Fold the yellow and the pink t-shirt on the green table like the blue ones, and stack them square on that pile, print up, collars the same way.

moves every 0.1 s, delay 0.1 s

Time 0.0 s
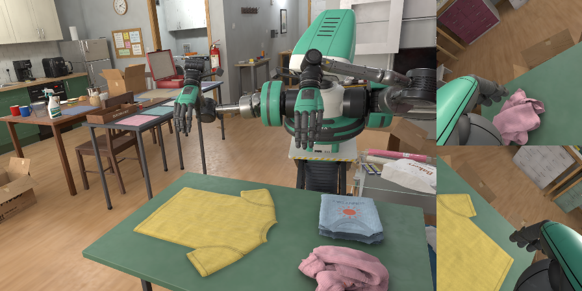C520 R471577518500600500467500406096t515488623i521606624m504606625r487607622l472604602e480586603 L554576460500600500533500595096t515512623i521394624m504394625r487393622l472396602e644552476

hold
B499498499
B497492497
B494484494
B492477491
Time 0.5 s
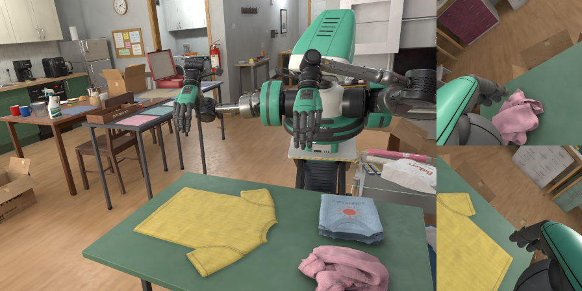C520 R468577521499600500466500406096t515488623i521606624m504606625r487607622l472604602e477586606 L551576462500600500533500594096t515512623i521394624m504394625r487393622l472396602e641552478

B489470488
B487464485
R499500501 B485459484
B484456483
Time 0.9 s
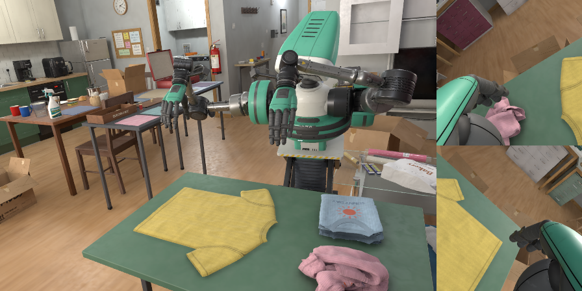C520 R453577537499600500462500407096t515488623i521606624m504606625r487607622l472604602e466586622 L533576475500600500537500593096t515512623i521394624m504394625r487393622l472396602e624552486

B483454482
L500499501 B482454481
B482454481
B483456482
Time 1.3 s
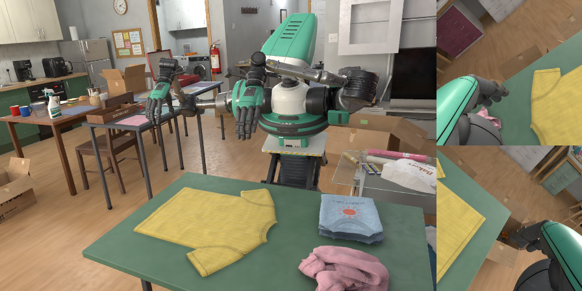C520 R435577560500600500457500410096t515488623i521606624m504606625r487607622l472604602e453586643 L511576493500600500542500591096t515512623i521394624m504394625r487393622l472396602e603552499

B485460484
B487464486
B489470488
B492476490
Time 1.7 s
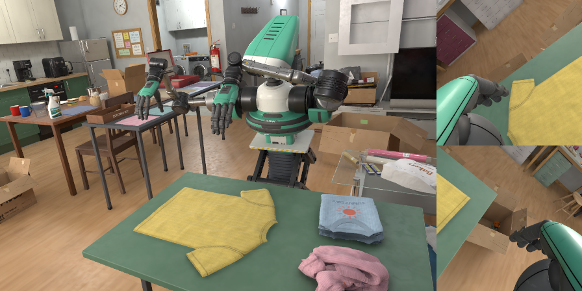C520 R421577578500600500453500411096t515488623i521606624m504606625r487607622l472604602e443586660 L495576508500600500546500589096t515512623i521394624m504394625r487393622l472396602e587552510

B494484493
B497492497
hold
hold
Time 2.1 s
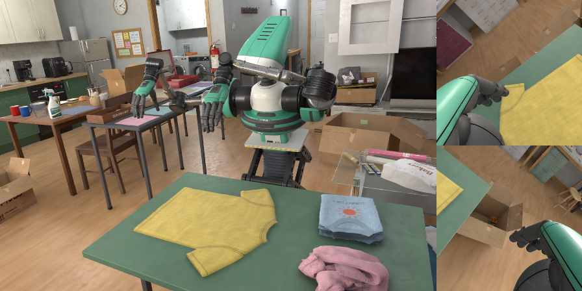C520 R417577583500600500452500412096t515488623i521606624m504606625r487607622l472604602e440586665 L490576512500600499547500588096t515512623i521394624m504394625r487393622l472396602e582552513

hold
hold
hold
hold
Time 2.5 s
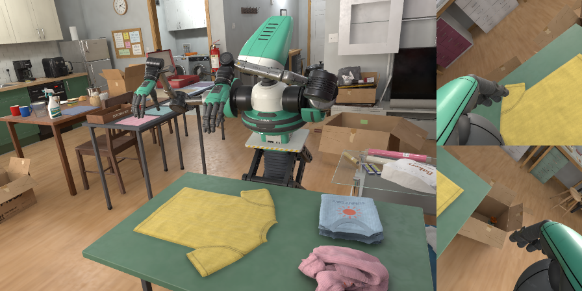C520 R418577583500600500452500412096t515488623i521606624m504606625r487607622l472604602e440586665 L490576512500600500547500588096t515512623i521394624m504394625r487393622l472396602e582552513

hold
R502500498 L502501500m500501500r500501500
R509506493t500506501i500494501m500494500r500494500l500496502 L508506501500499500500t500494501i500506501m500506500r500506500l500504502
R517512487t500511501i500489501m500488500r500488500l500491504 L515512502500498500500t500489501i500511501m500512500r500512500l500509504
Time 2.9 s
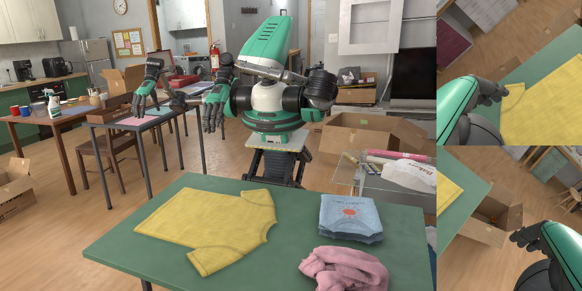C520 R419578582500600500452500412096t515489623i521604625m504605625r487605622l472603603e440586665 L492577512500600500547500588096t515511623i521396625m504395625r488395622l472397603e583552513

R525519480t500511501i500488501m500488500r500488500 L523519503500496500500t500489501i500512501m500512500r500512500l500508504
R530523475t500512500i500488500m500488500r500488500 L527525504500495500500t500488500i500512500m500512500r500512500
R531527474t500512500i500489500m500488500r500488500l501495503 L528528505500495500500t500488500i500512500m500512500r500512500l501505503
R529528476t500512500i500489500m500488500r500488500l501491503 L527529506501496500500t500488500i500511500m500512500r500512500l501510503
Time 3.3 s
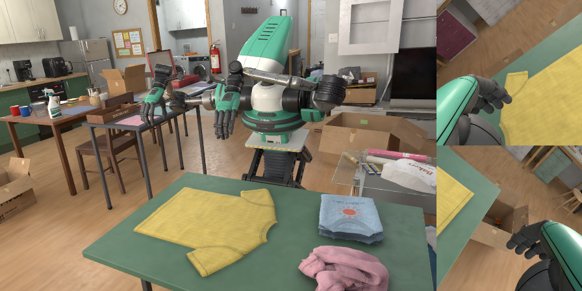C520 R431588572499600500452500412069t515505624i521588626m504589625r488589622l472595607e440585664 L502587514499600499541501591069t515495624i521412626m504411625r488411622l472405607e592557509

R527529478t500513500i500489500m500488500r500488500l501486503 L525529506501496499500t500487500i500511500m500512500r500512500l500510502e521510495
R525530478t500511500i500489500m500488500r500488500l500484501 L524530506500495499500t500489500i500512500m500512500r500512500l500510501
R523530479t500510500i500490500m500489500r500490500l500488500 L523531507500495499500t500490500i500510500m500510500r500507500l499506499
R522531480t500503500i500494500m500495500r500495500l500497500 L522532507500495500500t500497500i500506500m500505500r500505500
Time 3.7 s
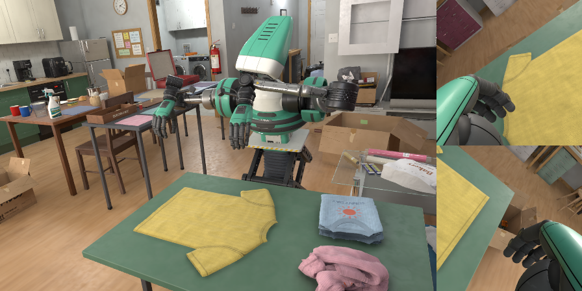C520 R441600562499600500452500412041t515518624i521574626m504574625r488574622l473577609e438582662 L513600516500600500535500594040t515482624i521426626m504426625r488425622l473420610e600562507

R520532482t500502500i500496500m500497500r500497500l500497500 L521533507500495500500t500498500m500503500r500503500l500506499
R518533483500500499500t500499500i500499500 L519533508500496500500t500501500i500501500m500501500l500504500
R515534484t500506499i500496499m500497499l500497500 L518534508501496499500t500494499i500504499m500502499l500505500e509512499
R513534484t500502500i500500499m500499500 L517534508501495499500t500498500i500501500m500501500l500501500e507511499
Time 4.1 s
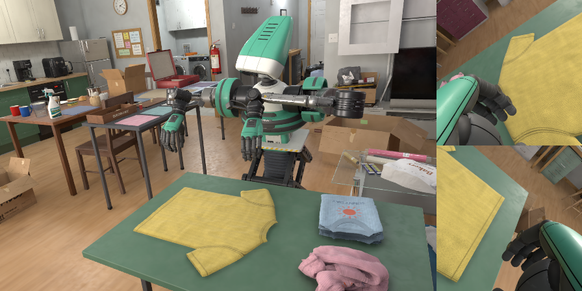C520 R449615554500600501453501412035t515520624i521570625m504571625r488571622l473574609e436576657 L521615519500600500529500596035t515480624i521430625m504429625r488428622l472425609e606569506

R511534486t500505500i500498500m500499500 L515535509500495500500t500495500i500502500m500501500l500501500e504513499
R510535487t500500501i500502500m500501500 L514536510500495500500t500500501i500498500m500500501
R508536488m500501500e494492482 L513536510500495500500
R507538489t500499500i500501500 L512538510500495500500t500501500
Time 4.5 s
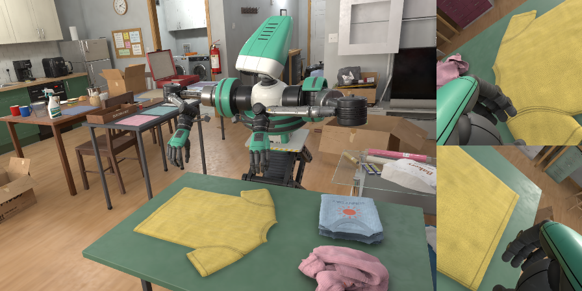C520 R453630548500600501453501412032t515523625i521570625m504571625r488571622l473574609e434570649 L527630523500600500521500598032t515477625i521430625m504429626r488428622l472426609e607575506

R505539490 L511540510500496500500
R503538491 L509539510500496500500e494518500
R502531494 L507531508500497499500
R501520496 L504520506500498499500
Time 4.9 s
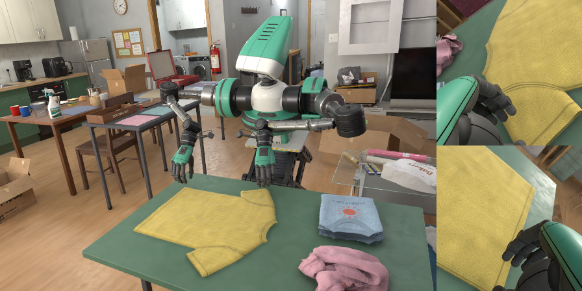C520 R455646544500600501453501412033t515523624i521571625m504571625r488571622l473574609e432568640 L531646527500600500516500599033t515477624i521429625m504429626r488428622l472426609e605583505

R500509499 L502509504500499500500
R500503500
L501500500
hold
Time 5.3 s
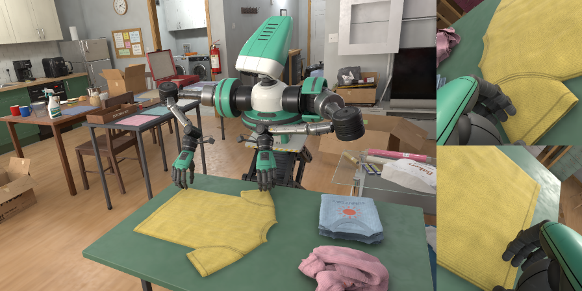C520 R455648544500600500453500412033t515523624i521571625m504571625r488571622l473574609e432568638 L532648528500600500515500599033t515477624i521429625m504429626r488428622l472426609e605584505

hold
R500501500 L500501500
R500504500 L500504499
R499507500 L500507499
R499508500 L500508499
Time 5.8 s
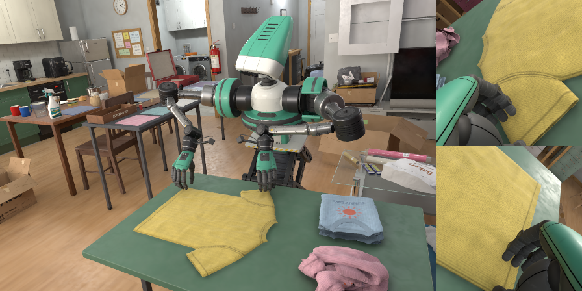C520 R455650544500600500453500412033t515523624i521571625m504571625r488571622l473574609e432569637 L532650528500600500515500599033t515477624i521429625m504429626r488428622l472426609e605585506

R499508500 L500508499
R499507500 L500508499
R499506500 L500506499
R500504499 L501504499
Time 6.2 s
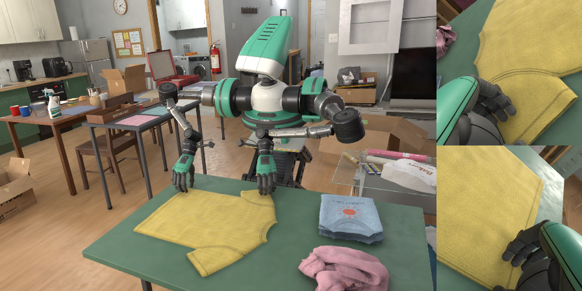C520 R454653544500600500453500412033t515523624i521571625m504571625r488571622l473574609e432569636 L532653527500600500515500599033t515477624i521429625m504429626r488428622l472426609e605587506

Lm500499500
R500501500
L500502500t499500500
Ri500501501
Rt500503500i500499501m500498501r500497500l500498500 Lt500497500i500501501m500502500r500503500l500502500
R499501500t500505500i500496500m500496500r500495500l500495500 L500502499t500495500i500504500m500505500r500505500l500504500
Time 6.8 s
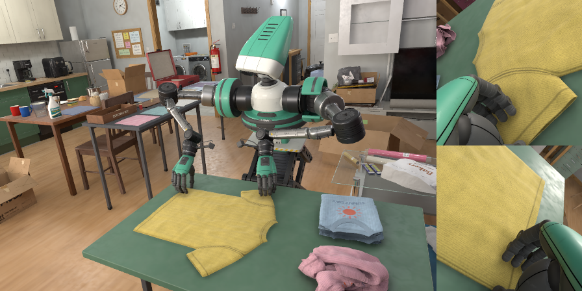C520 R454654544500600500453500412032t515523624i521570626m504571625r488571622l473573609e432569636 L532653527500600500515500599033t515477624i521429625m504430625r488429622l472426609e605587506

R499501499t500505500i500494500m500495500r500495500 L500502498r500505500l500504500
R499501498t500505500i500494500m500495500r500495500l500495500 Lt500495500i500506500m500505500r500505500l500505500
R499501498t500505500i500494500m500495500r500495500l500495500 L500502498t500495500m500505500r500505500l500505500
Ri500494500m500495500r500495500l500495500 L500502498t500495500i500505500m500505500r500505500l500505500
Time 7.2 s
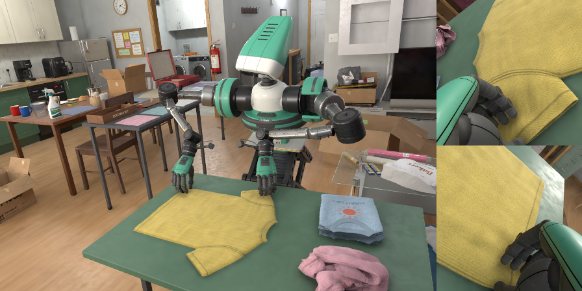C520 R454654543500600500453500412020t515530625i521564626m504565625r488564622l472567609e432569635 L532653526500600500515500599022t515473625i521435626m504436625r488435622l472432610e605587506

R500501499t500504500i500494500m500495500r500495500l500494500 L500502498t500495500i500506500m500505500r500505500l500506500
R499501499t500504500i500494500m500495500r500495500l500494500 L500502498t500495500i500505500m500505500r500505500l500506500
R499501498t500505500i500493500m500495500r500494500l500494500 L500502498t500494500i500505500m500505500r500505500l500506500
Rt500505500i500493500m500495500r500494500l500494500 L500502498t500494500i500506500m500505500r500505500l500506500
